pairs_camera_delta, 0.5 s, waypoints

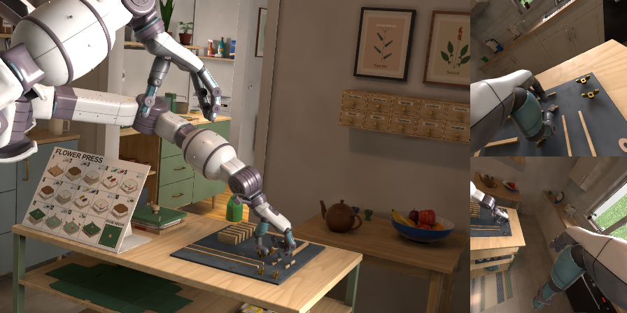R -124 -98 1310, -7 98 18, 94 1 34, 119, tips 21 -14 152, 30 130 154, 6 130 155. L 120 315 1937, -8 98 18, -97 -12 22, 15, tips 24 -33 133, 26 -83 135, 8 -54 93. Base. Camera 687, 8 -98 -18

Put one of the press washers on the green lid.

R: position x=+0 y=+0 z=+0 rotation rx=+0.3 ry=-0.1 rz=+0.7 thumb thumb_x=+0 thumb_y=+0 thumb_z=+0 index index_x=+0 index_y=+0 index_z=+0 middle middle_x=+0 middle_y=+0 middle_z=+0 | L: position x=+5 y=+20 z=-2 rotation rx=-0.1 ry=-0.3 rz=-0.1 grip=-1 thumb thumb_x=+0 thumb_y=+0 thumb_z=+0 index index_x=+0 index_y=+0 index_z=+0 middle middle_x=+0 middle_y=+0 middle_z=+0 | base forward=+0 left=+0 turn_left=+0.0
